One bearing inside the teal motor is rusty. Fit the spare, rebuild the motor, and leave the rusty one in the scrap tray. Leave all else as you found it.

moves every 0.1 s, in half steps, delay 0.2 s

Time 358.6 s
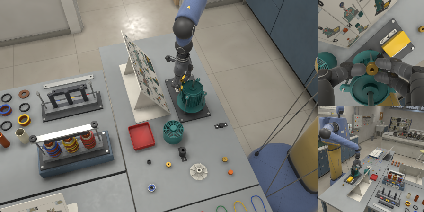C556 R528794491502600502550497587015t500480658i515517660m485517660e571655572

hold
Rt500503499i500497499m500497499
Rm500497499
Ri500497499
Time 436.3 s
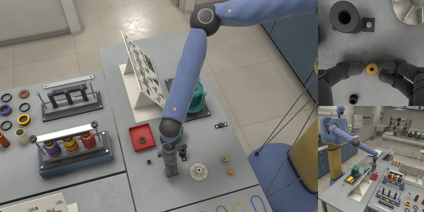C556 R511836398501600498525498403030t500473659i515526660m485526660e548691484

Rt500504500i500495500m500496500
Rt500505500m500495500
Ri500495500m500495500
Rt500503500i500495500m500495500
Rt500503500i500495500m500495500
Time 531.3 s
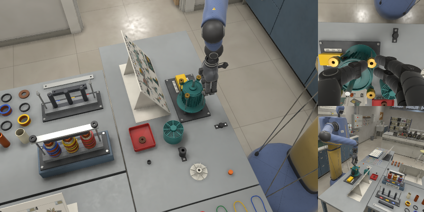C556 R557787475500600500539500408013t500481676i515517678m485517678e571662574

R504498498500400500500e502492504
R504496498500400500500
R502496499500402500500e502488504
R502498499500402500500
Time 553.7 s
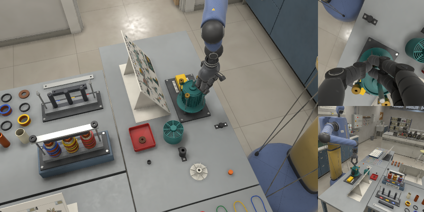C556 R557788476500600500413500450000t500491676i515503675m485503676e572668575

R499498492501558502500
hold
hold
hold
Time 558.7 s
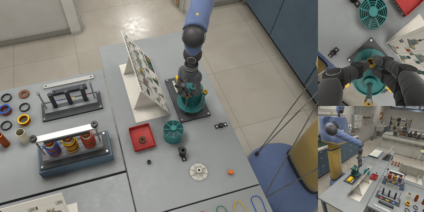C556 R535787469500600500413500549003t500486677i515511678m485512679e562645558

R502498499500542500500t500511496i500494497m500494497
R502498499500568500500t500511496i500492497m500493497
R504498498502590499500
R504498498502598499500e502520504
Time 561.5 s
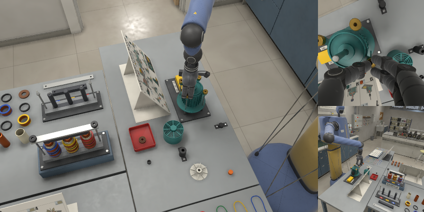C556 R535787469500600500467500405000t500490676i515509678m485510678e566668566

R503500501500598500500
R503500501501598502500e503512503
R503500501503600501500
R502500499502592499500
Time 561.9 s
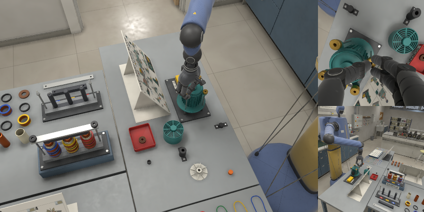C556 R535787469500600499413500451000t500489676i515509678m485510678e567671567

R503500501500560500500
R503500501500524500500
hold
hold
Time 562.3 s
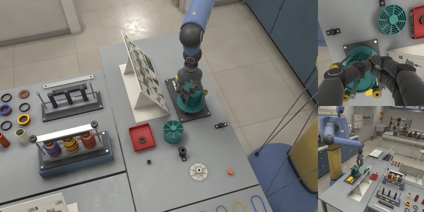C556 R535787469500600499400500501000t500489676i515509678m485509678e567673567

R504498500503496501500e496488495
R504498500501490502500t500505498i500496498m500496498e497478497
R504496500500478500500t500498499i500503499m500503499e497472497
R503496501500462500500t500493501i500507500m500507500
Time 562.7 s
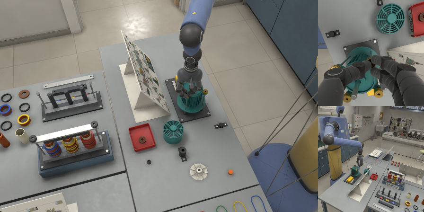C556 R535787469500600500400500501000t500489676i515509678m485509678e567670567

R502494499502436499500t500492501i500507500m500508501e496484495
R504496498502414499500m500506501
R503494497500402500500e495482493
R503496497500400500500
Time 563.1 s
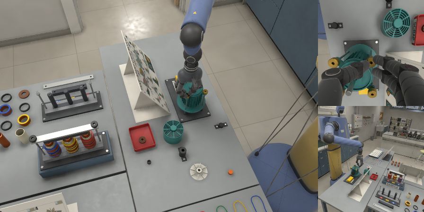C556 R535787469500600500406500467010t500483676i515515678m485516678e566667566

R501496497500400500500
R504498498500400500500e499492498
R502496499500400500500
R502496499500400500500e497482499
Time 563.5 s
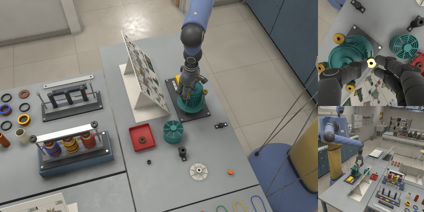C556 R535787469500600500451500413013t500482677i515517678m485517678e565663565

R504498498500402500500
R503496497500402500500
R504496498500400500500e499490498
R502498499500402500500
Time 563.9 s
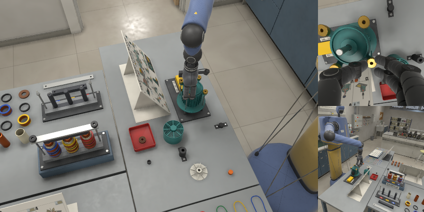C556 R535787469500600500521500402013t500482677i515517678m485517678e565660564

R504498498500400500500e497484493
R504498498500402500500
R501494497500402500500
R504496498500406500500
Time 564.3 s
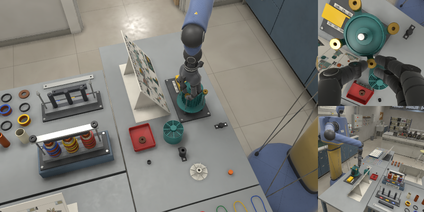C556 R535787469500600500580500441013t500482677i515517678m485517678e564657563

R503496497500406500500
R504498498500406500500
R502498499500402500500
R502498499500402500500
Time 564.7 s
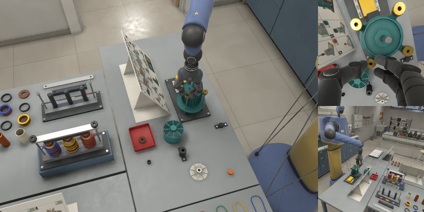C556 R535787469500600500600500505013t500482677i515517678m485517678e564655562

R501496497500402500500e498486494
R504496498500402500500
R504496498500400500500e498482496
R504496498500402500500
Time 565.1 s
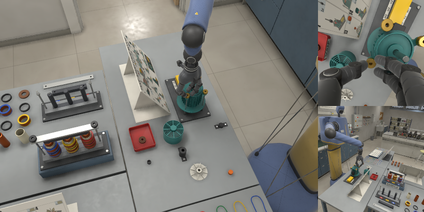C556 R535787469500600500572500569013t500482677i515517678m485517678e563652561

R504498498500400500500e498482494
R504498498499400498500
R502496499500400500500e498482490
R501498497500402500500
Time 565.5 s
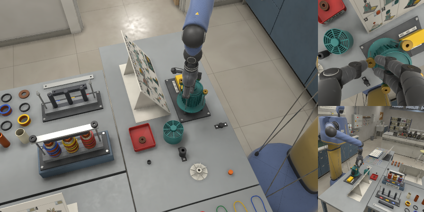C556 R535787469500600500508500600013t500482677i515517678m485517678e563648559

R504500498500402500500
R502498499500400500500e498484494
R504500498499400498500
R501498497500426500500e497484493
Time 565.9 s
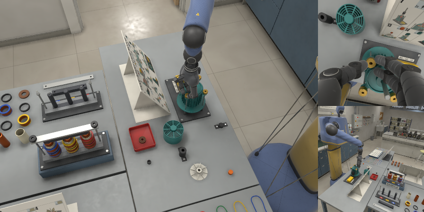C556 R535787469500600500440499580013t500482677i515517678m485517678e562644557

R502498499500466500500
hold
R504498500500500500500
Rt500501500i500499500m500499500
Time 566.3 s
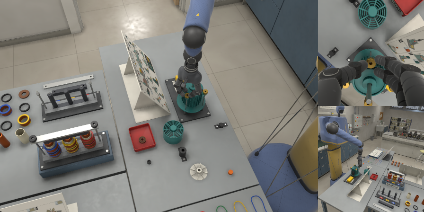C556 R535787469500600500413500549013t500482677i515517678m485517678e562642555

Rt500505500i500495500m500495500
Re503514507
R501496497500502500500t500500499i500495500m500495500e504526516
R502498499500504500500t500498500i500495500m500495500e504530516
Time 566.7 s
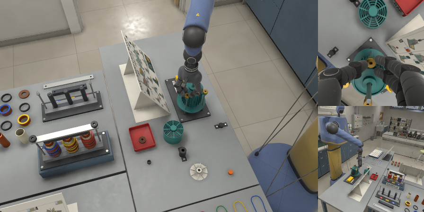C556 R535787469500600500413500549009t500484677i515515678m485515678e562642556

R502498499500514500500i500495500m500495500e503522512
R504500498500530500500i500495500m500495500
R503496497500554500500t500503499i500498499m500498499
R504498498500578500500t500506498i500496498m500498498
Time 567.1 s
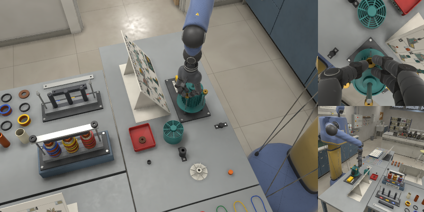C556 R535787469500600500416500555004t500483676i515510679m485509678e563646558

R504498498501592502500t500507497i500497497m500497497e503520507
R504498498503598501500t500506498i500496498
R504496498502598499500t500505498i500496498m500495498
R504496498500598500500t500505499i500495498
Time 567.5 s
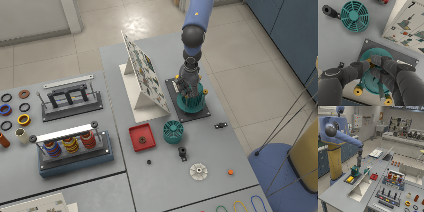C556 R535787469500600500459500591000t500487675i515509678m485509677e563650560

R504498498501600502500t500506498m500494498e503522507
R504498498501600502500i500494497
R501498497500600500500t500506497m500494497e502520504
R501498497500598500500
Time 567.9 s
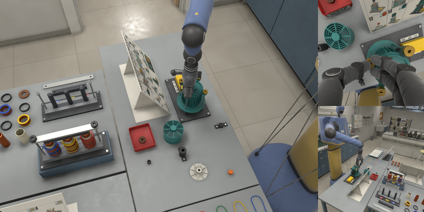C556 R535787469500600500529500596000t500488675i515508677m485509678e564654562

R501498497500596500500
R502498499500592500500e502502504
R502498499500594500500
R501498497503596501500
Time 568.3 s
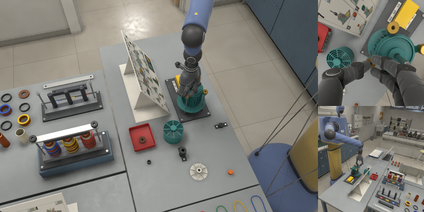C556 R535787469500600500584500554000t500488675i515508677m485509677e564657563

R502498499503598501500e502516506
R500498500500598500500
R500498500500600500500
R500498500501598502500
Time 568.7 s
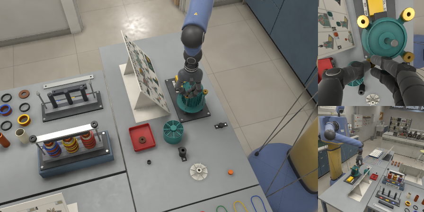C556 R535787469500600500599500487000t500488675i515508677m485510677e565659564

R500498500503598501500e501512502
R500498500502598499500
R500498500500600500500
R501498502501600502500
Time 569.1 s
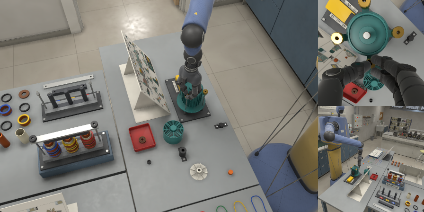C556 R535787469500600500567500425000t500488675i515509677m485510677e565662564

R501498502503600501500e501510502
R501498502502600499500
R501498502502598499500
R501498502501598502500e504516505
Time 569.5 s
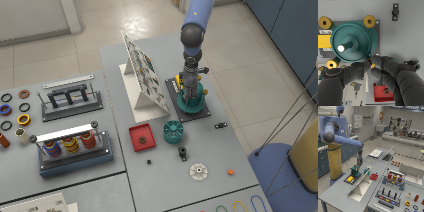C556 R535787469500600500500500400000t500488675i515509677m485510677e566666565

R503498501501598502500
R503498501503600501500e504514505
R503498501502602499500
R503498501502598499500e502512504
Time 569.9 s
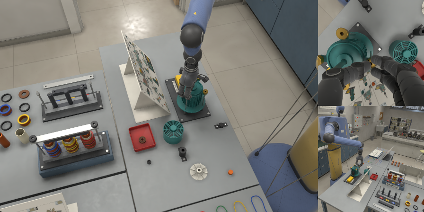C556 R535787469500600499434499425000t500488675i515509677m485510678e566669566

R503498501501598502500
R503498501501588502500
R503498501500552500500
hold
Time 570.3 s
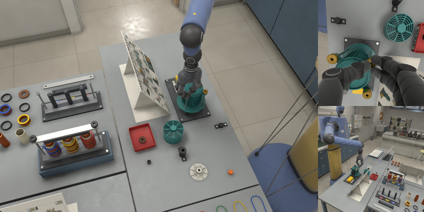C556 R535787469500600500401499486000t500488675i515509677m485510677e567672567

hold
R503498501502496499500e496486495
R503496501502492499500t500504498i500496498m500495498e496476495
R504496500502480499500t500499500i500502499m500500499e496470495
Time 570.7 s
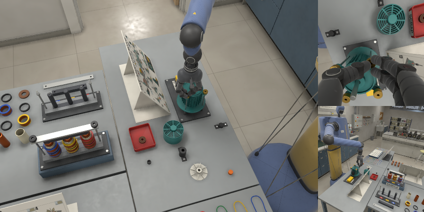C556 R535787469500600499400500500000t500488675i515509677m485510677e567671567

R504494500500462500500t500495502i500507501m500506501
R504494500500436500500t500493502i500508501m500507501e497480497
R502494499500412500500m500507501
R501496497500402500500t500497501
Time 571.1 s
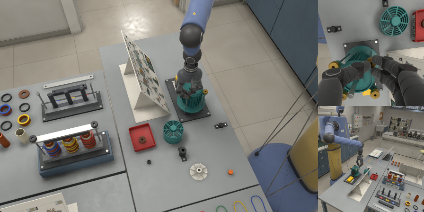C556 R535787469500600500402500481004t500486675i515512677m485512677e566666566

R501496497500400500500i500501500m500501500
R504498498500402500500e496484495
R504496498500402500500
R504496498500400500500
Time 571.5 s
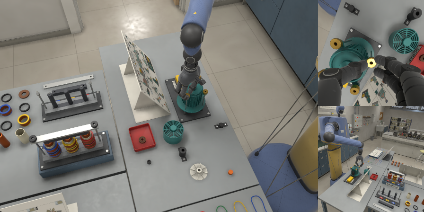C556 R535787469500600500437500422013t500481677i515517678m485517678e565663565

R504500498500400500500e498488501
R502496499500402500500
R502496499500402500500
R504496498500402500500e498486494
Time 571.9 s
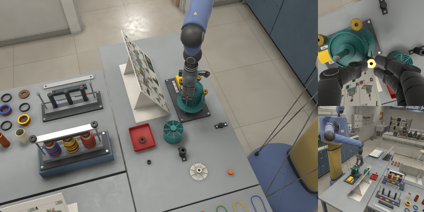C556 R535787469500600500505500400013t500481677i515517678m485517678e565659564

R504498498500402500500
R501496497498404501500
R504496498500406500500
R504496498500406500500
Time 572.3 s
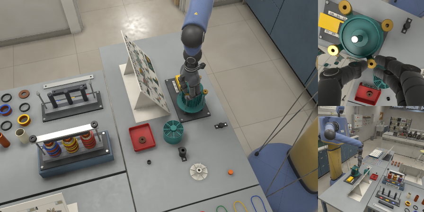C556 R535787469500600500568500427013t500481677i515517678m485517678e564657563

R503498497500406500500
R501498497500402500500
R502496499500402500500e498486496
R502496499500402500500
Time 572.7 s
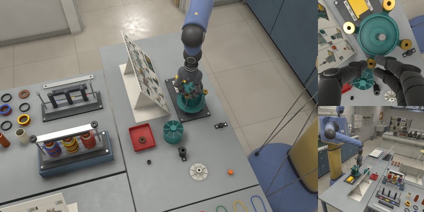C556 R535787469500600500599500487013t500481677i515517678m485517678e564655562

R504496498500400500500
R504498498500400500500e498484496
R504496498498400501500
R504496498500402500500e498482496
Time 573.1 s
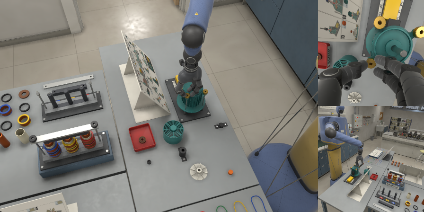C556 R535787469500600500583500556013t500481677i515517678m485517678e563651560

R504498498500400500500
R501496497500402500500e497482493
R501496497500400500500
R502496499500400500500e498480490
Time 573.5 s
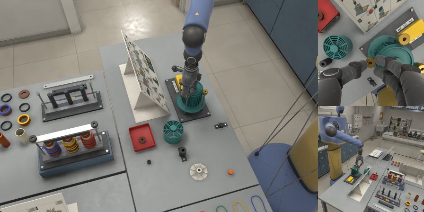C556 R535787469500600500526500597013t500481677i515517678m485517678e563647559

R504500500500402500500
R504498498500402500500e498482490
R504498498499402498500
R501498497499402498500
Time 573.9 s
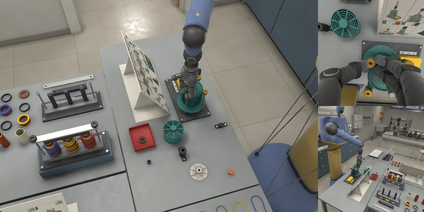C556 R535787469500600500456500590013t500481677i515517678m485517678e562643556

R502500499500426500500e498488494
R502498499500464500500
hold
hold
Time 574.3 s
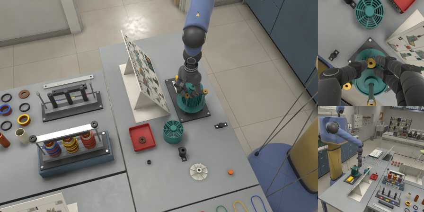C556 R535787469500600500413500549013t500481677i515517678m485517678e561640554

Rt500501500i500499500m500499500
Rt500506500i500495500m500495500
Re503520512
R503496497501504502500t500501500i500495500m500495500e504526516
R502498499501508502500i500495500m500495500e503528514
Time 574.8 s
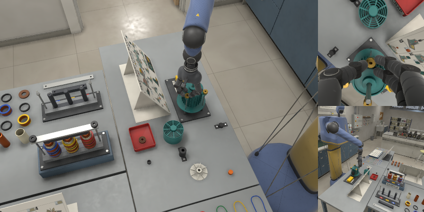C556 R535787469500600500412500548008t500484677i515515678m485514678e562641555

R502498499500520500500i500495500m500495500
R501498497500536500500t500502499i500499499m500500499
R504498498500562500500t500507498i500498499m500498499
R504498498500586500500t500511496i500495497m500496497
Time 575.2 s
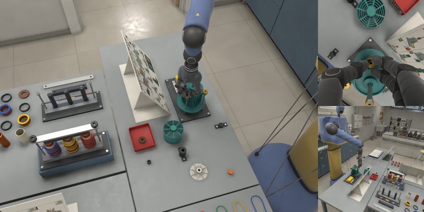C556 R535787469500600500418500557003t500484677i515509678m485509678e562645557

R504498498500598500500t500512496i500493497m500493497e503522514
R504498498501600502500
R504500498503600501500
R502500499502598499500
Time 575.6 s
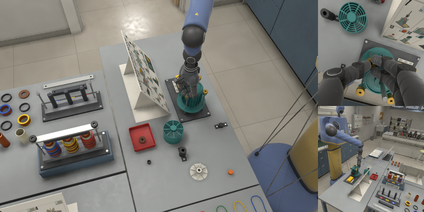C556 R535787469500600500466500594000t500489676i515509678m485510678e563649559

R502500499500598500500e505518511
R502500499501600502500
R502500499503600501500
R502500499502600499500
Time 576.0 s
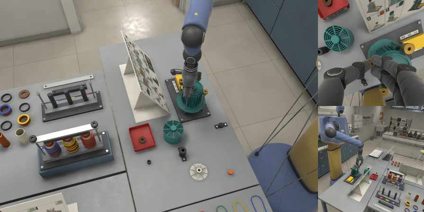C556 R535787469500600499536501593000t500489676i515509678m485510678e564653561

R502500499500598500500e504518509
R502500499500598500500
R502500499502596499500e501516502
R502500499502594499500e499504498
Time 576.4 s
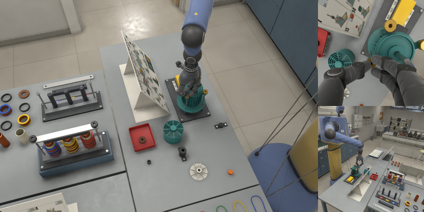C556 R535787469500600500589500546000t500489676i515509678m485510678e564656563

R502500499501594502500
R502500499501596502500
R502500499500596500500
R502500499502598499500
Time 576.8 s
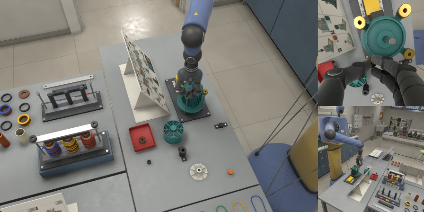C556 R535787469499600500598500479000t500489676i515510678m485511678e565658564

R502500499502600499500e501510502
R502500499500600500500
R502500499500598500500
R502500499500598500500e502516506
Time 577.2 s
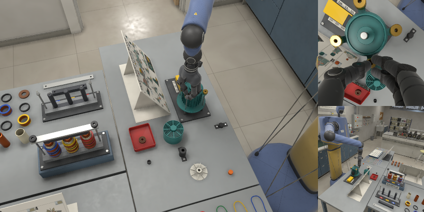C556 R535787469500600500560500420000t500489676i515510678m485511678e565661564

R502500499500600500500
R502500499503600501500
R500500500502600499500e504518505
R500500500500600500500
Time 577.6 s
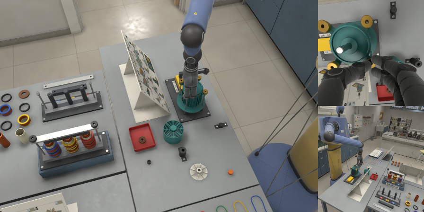C556 R535787469500600500493500400000t500489676i515510678m485511678e565665565

R501500502501600502500
R503500501501600502500e503516507
R500500500500600500500
R500500500500598500500
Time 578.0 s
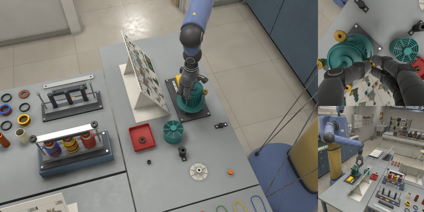C556 R535787469500600500429500430000t500489676i515510678m485511678e566667566

R503500501501598502500e503514503
R503500501503574501500
R503500501500536500500
hold
